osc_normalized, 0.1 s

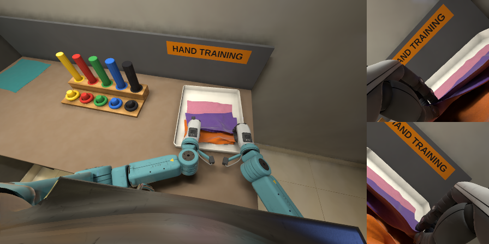R 463 -179 846, 57 2 -82, 82 3 57, 0, tips 14 32 124, 21 45 124, 5 44 124. L 457 7 845, 57 2 -82, -82 -3 -57, 1, tips 14 -40 124, 21 -54 125, 4 -59 124. Base. Head 9 57. Camera 117 10 1412, 53 8 -84, 15 -99 0

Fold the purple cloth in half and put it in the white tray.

[0.000, 0.000, 0.000, 0.000, 0.000, 0.000, 1.00, 0.000, 0.000, 0.000, 0.000, 0.000, 0.000, 0.000, 0.000, 0.000, 0.000, 0.000, 0.000, 0.000, 0.000, 0.000, 0.99, 0.000, 0.000, 0.000, 0.000, 0.000, 0.000, 0.000, 0.000, 0.000, 0.000, 0.000, 0.000, 0.000, 0.000]
